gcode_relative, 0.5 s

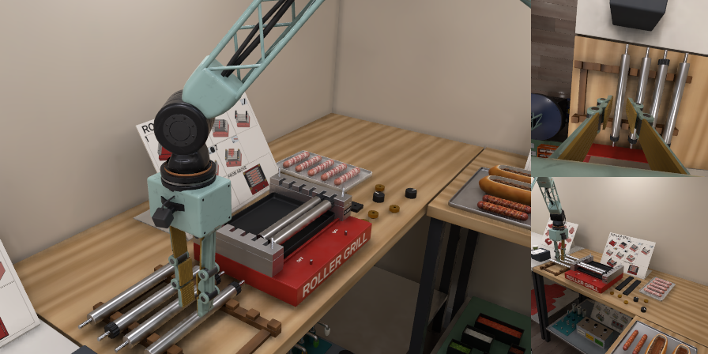R 764 478 77, 0 -1 -100, 100 1 0, 34. Base. Camera 195 1043 688, 54 -73 -42, -80 -60 1

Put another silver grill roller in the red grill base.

G91 G1 X0.0 Y0.8 Z-26.9 A0.0 B0.0 C0.3 S34.0
